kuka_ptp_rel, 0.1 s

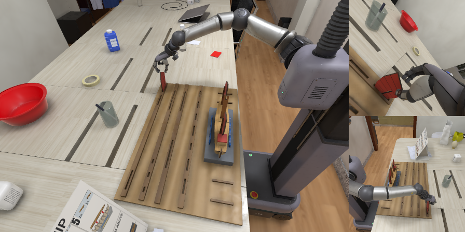R joints 112 30 50 63 -79 -42 33, 684 -178 144, 0 0 -100, 100 0 0, 26, tips 13 20 105, 20 59 105, 6 59 105, -8 34 55. Torso joints 691. Base. Camera 418 669 711, 17 -67 -73, -98 -19 -5

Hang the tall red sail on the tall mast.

PTP_REL {A1 -0.11, A2 0.00, A3 -0.30, A4 0.22, A5 -0.18, A6 0.39, A7 0.36}
GRIP(18.4)
SET_thumb({thumb_x 0.1, thumb_y 2.1, thumb_z 0.0})
SET_index({index_x 0.1, index_y -1.4, index_z 0.0})
SET_middle({middle_x 0.0, middle_y -1.4, middle_z 0.0})
